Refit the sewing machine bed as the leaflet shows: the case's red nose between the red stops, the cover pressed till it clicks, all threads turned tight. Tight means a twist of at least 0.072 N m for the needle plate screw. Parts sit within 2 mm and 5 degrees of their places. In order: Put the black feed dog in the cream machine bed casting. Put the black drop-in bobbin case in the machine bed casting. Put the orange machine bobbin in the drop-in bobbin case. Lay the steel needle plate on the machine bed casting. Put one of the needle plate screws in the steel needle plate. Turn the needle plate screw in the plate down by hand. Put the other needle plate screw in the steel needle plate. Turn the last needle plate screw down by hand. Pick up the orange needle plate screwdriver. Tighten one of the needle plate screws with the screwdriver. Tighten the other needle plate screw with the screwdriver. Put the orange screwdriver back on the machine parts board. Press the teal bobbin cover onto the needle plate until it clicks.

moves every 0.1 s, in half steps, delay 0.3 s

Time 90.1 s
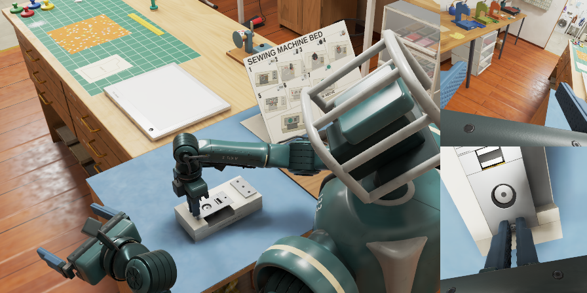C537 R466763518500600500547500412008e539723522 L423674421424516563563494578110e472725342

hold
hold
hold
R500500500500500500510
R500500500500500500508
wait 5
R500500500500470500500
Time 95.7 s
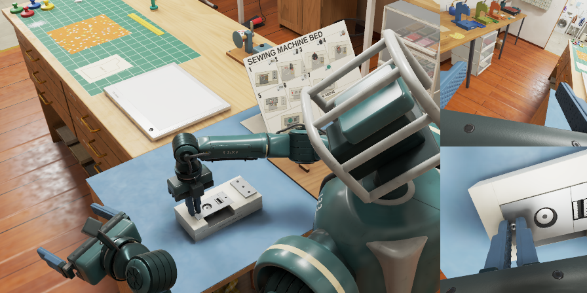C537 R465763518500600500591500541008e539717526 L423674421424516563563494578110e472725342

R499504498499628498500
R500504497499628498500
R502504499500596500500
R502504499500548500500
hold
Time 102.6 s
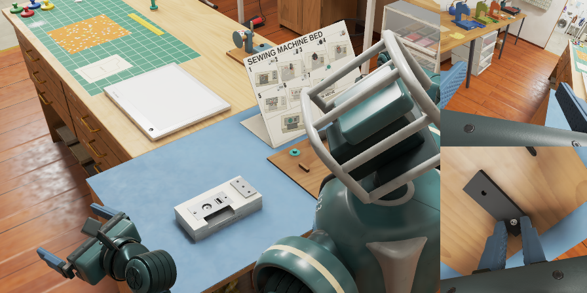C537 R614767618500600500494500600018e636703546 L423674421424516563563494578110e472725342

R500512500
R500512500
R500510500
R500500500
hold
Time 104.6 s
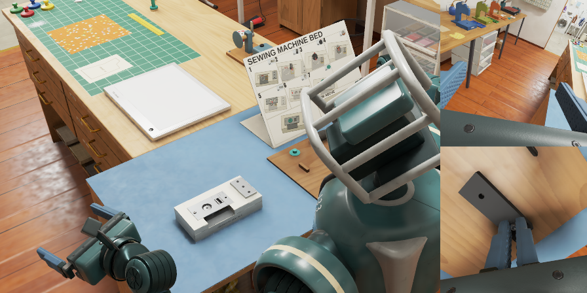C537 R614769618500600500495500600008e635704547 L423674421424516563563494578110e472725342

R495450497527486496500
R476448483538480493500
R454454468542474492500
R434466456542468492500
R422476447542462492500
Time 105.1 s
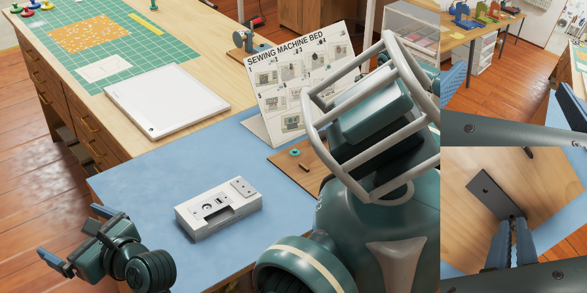C537 R613761618502599514488487598008e641699543 L423674421424516563563494578110e472725342

R414486441538456490500
R409492437531452488500
R406496437523448484500
R404496438513444482500
R407498439507442479500
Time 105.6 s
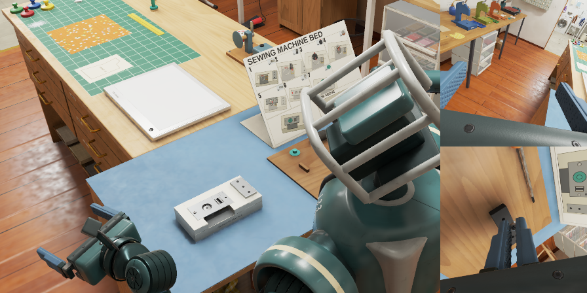C537 R595753605499587550456455578008e652686534 L423674421424516563563494578110e472725342

R410500439502444478500
R412500442501444479500
R414498444502444480500
R417498444505444481500
R417498444505442481500
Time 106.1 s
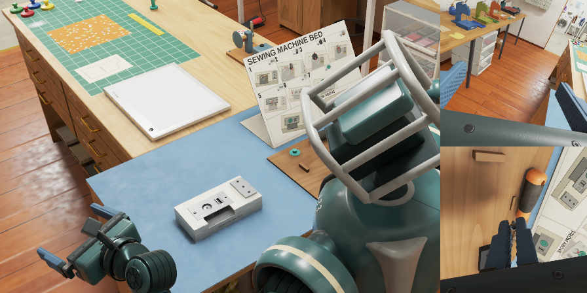C537 R570753589487583554418461541008e649690537 L423674421424516563563494578110e472725342

R418498445505442481500
R418498445508442481500e443544528
R417498444509444483500
R415498445510444484500
R414500444512442486500
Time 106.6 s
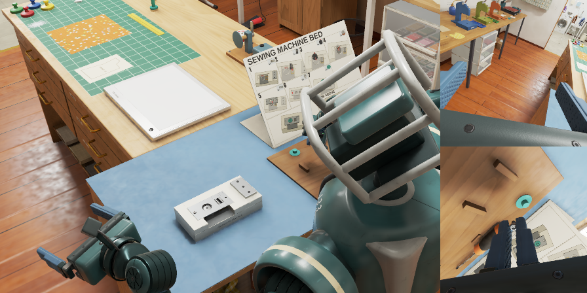C537 R548752574475584548403477491008e639703545 L423674421424516563563494578110e472725342

R412500442512442486500
R410498439509442485500
R407498439506444482500
R407498439500446477500
R409498437493448472500
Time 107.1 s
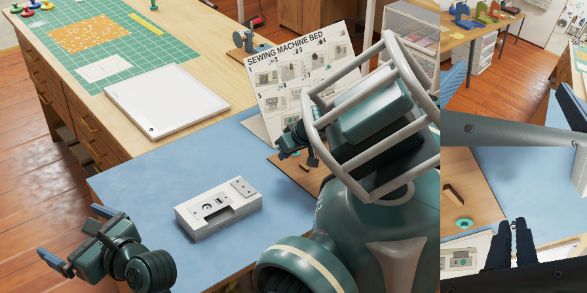C537 R526752559464584540419493442008e621714551 L423674421424516563563494578110e472725342

R411500440488452469500
R412502442484456464500
R419506447482462461500
R427508451482468461500
R443516461482476465500e397478467
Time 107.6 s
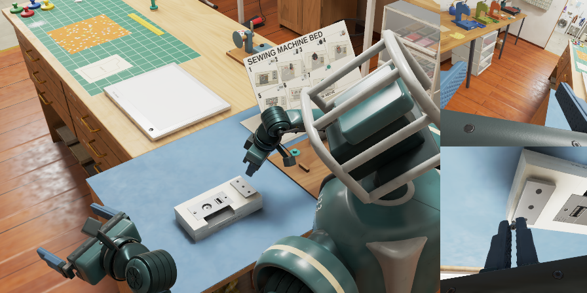C537 R502752543471594520454504411008e592718553 L423674421424516563563494578110e472725342

R460522473486482473500e425474473
R480526488492490483500e458486483
R493524495497496493500e483498491
R500516500
hold
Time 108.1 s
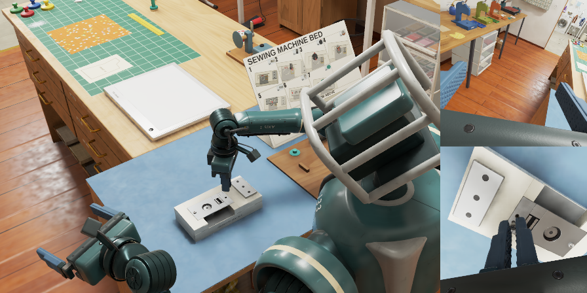C537 R487756533499600501478501403007e562713546 L423674421424517563563494578110e472725342

hold
hold
R500502500
R502506499
R502508499
R502510499
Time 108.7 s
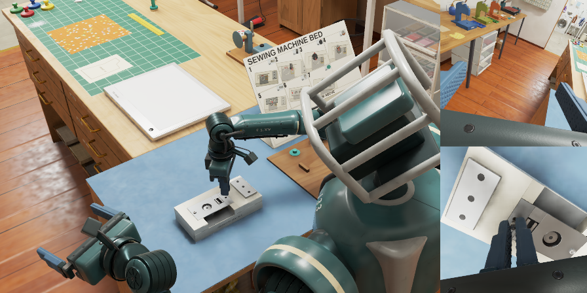C537 R487758532500600500479501402007e560712545 L423674421424516563563494578110e472725342

R500510500
R500510500
R500500500
hold
hold
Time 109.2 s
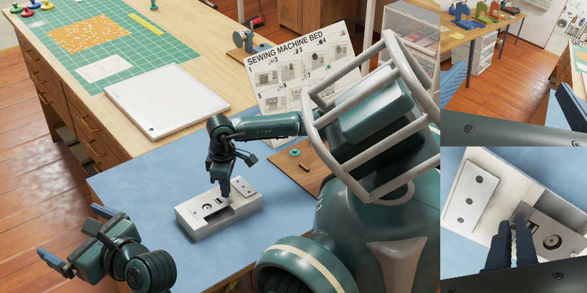C537 R487760532500600501478501402007e560713545 L423674421424516563563494578110e472725342

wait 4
R497500500
hold
R497502500
R500506500
R500508500
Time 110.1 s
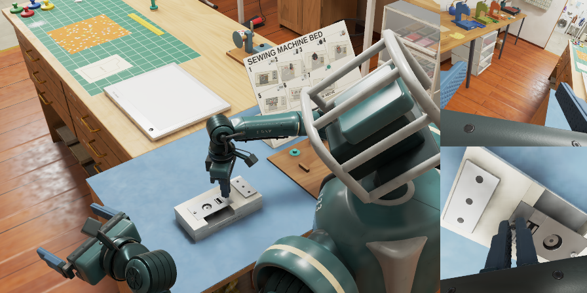C537 R487760532501600500478501402007e560713545 L423674421424516563563494578110e472725342

R500506500
R500506500
R500506500
R500506500
R500504500
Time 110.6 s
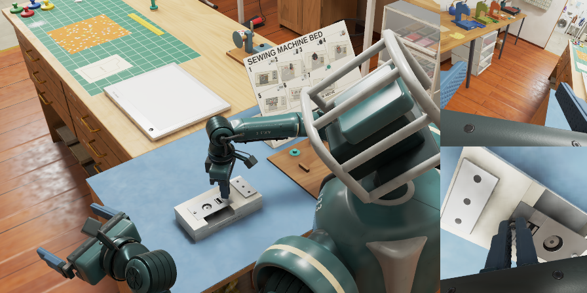C537 R486761532501600500478501402007e560714545 L423674421424516563563494578110e472725342

hold
R500500500
hold
hold
hold
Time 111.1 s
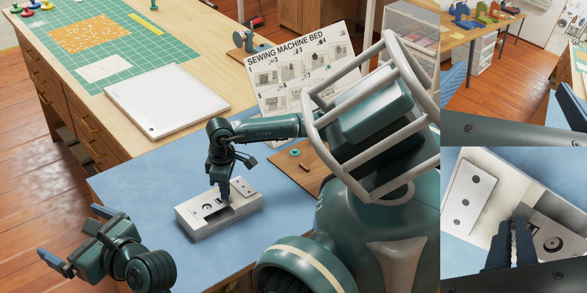C537 R486762532500600501478501402007e560714545 L423674421424516563563494578110e472725342

hold
hold
R500502500500548500500
R500502500500596500500
R500502500500616500500
R500502500500618500500
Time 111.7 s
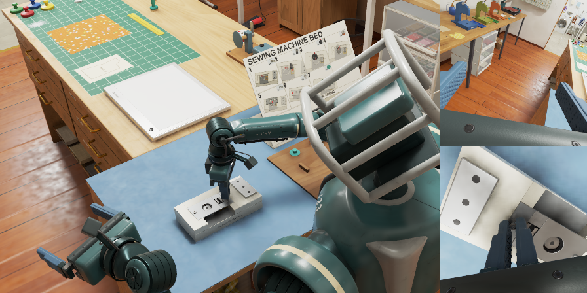C537 R486762532500600500478501402007e560714545 L423674421424516563563494578110e472725342

R500502500500618500500e498520491
R500502500500620500500
R500502500500620500500
R500502500502620499500
R500502500502618499500e497506497
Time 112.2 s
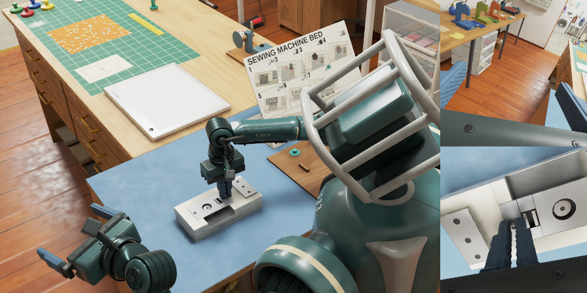C537 R486762532501600500407501462007e560717543 L423674421424516563563494578110e472725342

R501502502501620502500
R501502502501620502500e504502502
R501502502500620500500e501498502
R501502502502620499500
R500502500502618499500e500500500
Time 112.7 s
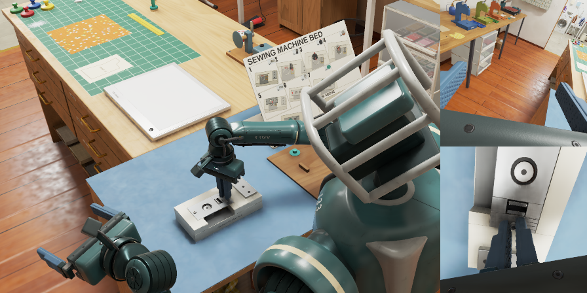C537 R486762532501600500423501564007e559720542 L423674421424516563563494578110e472725342

R500502500502618499500e501496502
R500502500500620500500
R500502500501620502500e503502500
R502502499503618500500
R502502499500618500500
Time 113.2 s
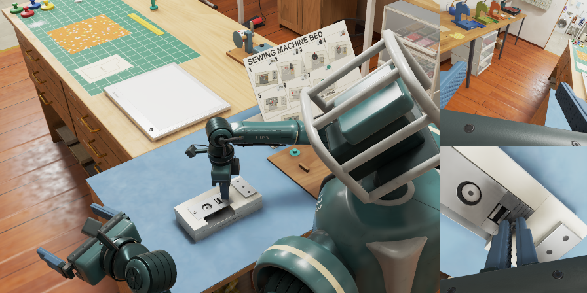C537 R486762532501600500519500598007e559720542 L423674421424516563563494578110e472725342

R502502499500620500500e501498502
R500502500500620500500
R500502500500618500500e500498500
R500502500500618500500e498496501
R500502500500620500500
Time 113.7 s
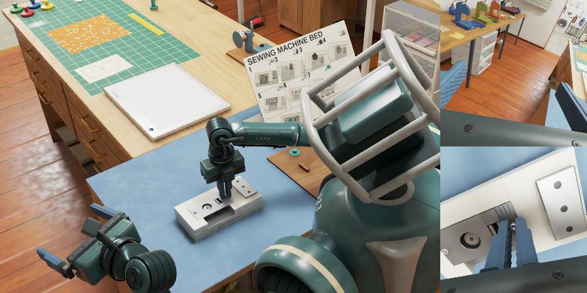C537 R486762532500600500595499530007e559721542 L423674421424516563563494578110e472725342

R500502500500620500500
R500502500500612500500
R500502500500572500500
R500502500500528500500
hold
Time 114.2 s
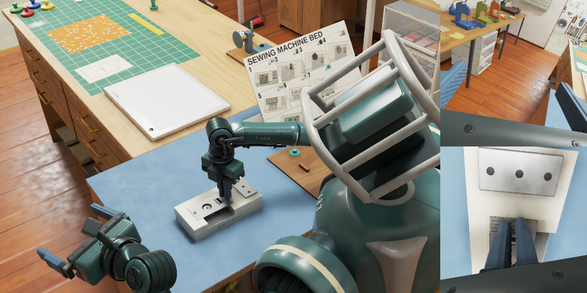C537 R486762532501600500572500430007e559721541 L423674421424516563563494578110e472725342

R500502500500500500500
hold
R500502500500500500510
R500502500500498500508
hold
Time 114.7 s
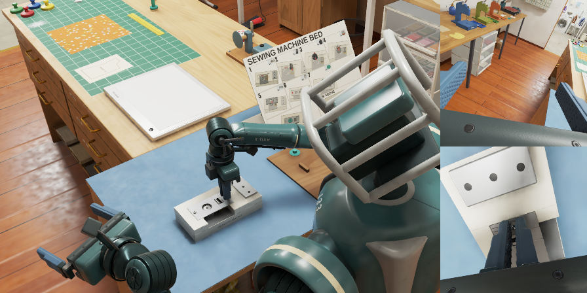C537 R486762532501600500546500411007e559723541 L423674421424516563563494578110e472725342

hold
R500500500500492500500
R500498500500450500500
R500496500500404500500
R499496498500382500500
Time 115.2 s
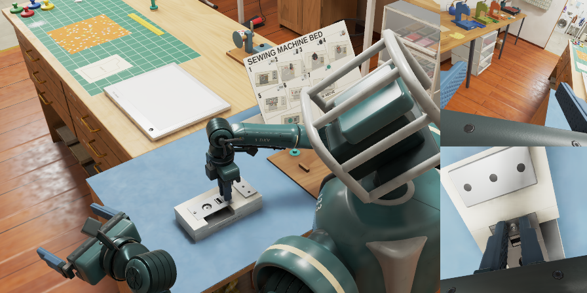C537 R487762532501600500546500411015e559723541 L423674421424516563563494578110e472725342

R500498500500378500500
R498500501500376500500
R500500500499374498500
R500500500499374498500
R500500500497376500500
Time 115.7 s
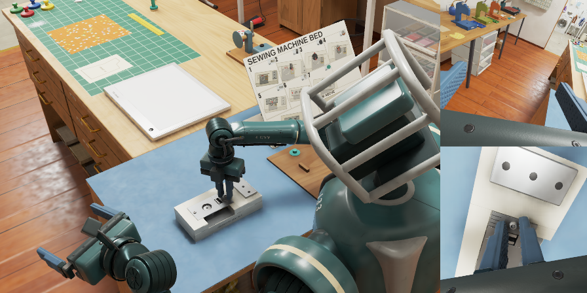C537 R486762532501600501595499470015e559719543 L423674421424516563563494578110e472725342

R500500500498376501500
R500500500500376500500
R500500500500376500500
R500500500499376498500
R500500500497376500500
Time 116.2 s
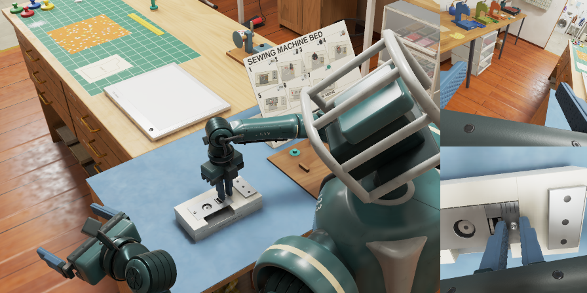C537 R486762532501600500568499573015e560714544 L423674421424516563563494578110e472725342

R500500500498376501500
R500500500500376500500
R500500500500376500500
R498500501499376498500
R500502500499376498500
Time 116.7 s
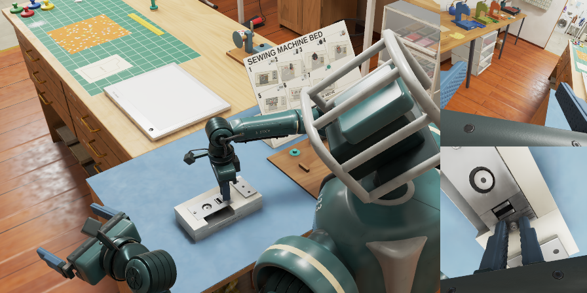C537 R486762532501600500464500593015e560710546 L423674421424516563563494578110e472725342

R499502498498376501500
R500500500498374501500
R500500500499376498500
R500500500499384498485
R500502500500424500500
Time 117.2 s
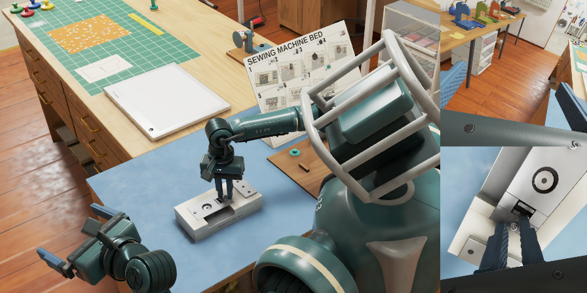C537 R486762532501600500400501508015e560708546 L423674421424516563563494578110e472725342

hold
R500500500
R500500500500508500500
R500500500500550500500
R500500500500596500500
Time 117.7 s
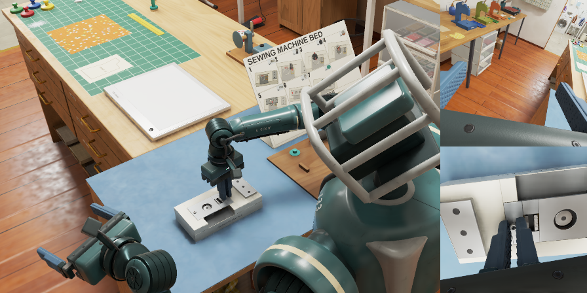C537 R486762532501600500424501436008e560706547 L423674421424516563563494578110e472725342

R500500500500618500500
R500500500501624502500
R500500500503624500500
R500500500500624500500e500514497
R500500500500624500500
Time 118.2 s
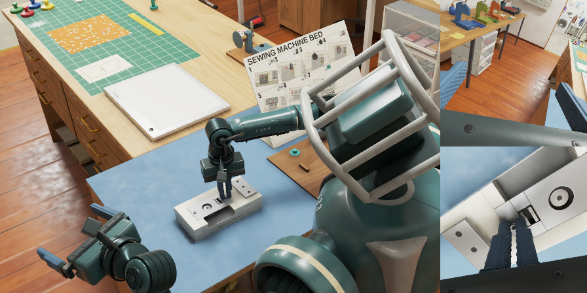C537 R486762532501600500401501486008e560707546 L423674421424516563563494578110e472725342

R500500500500624500500
R500500500500626500500
R500500500503626500500
R500500500503624500500
R500500500500624500500e501520494
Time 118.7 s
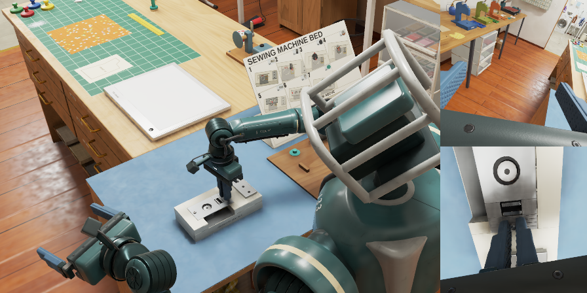C537 R486762532501600500444501583008e560710546 L423674421424516563563494578110e472725342

R500500500500624500500
R500500500500626500500
R500500500503624500500
R500498500503624500500
R500498500500624500500
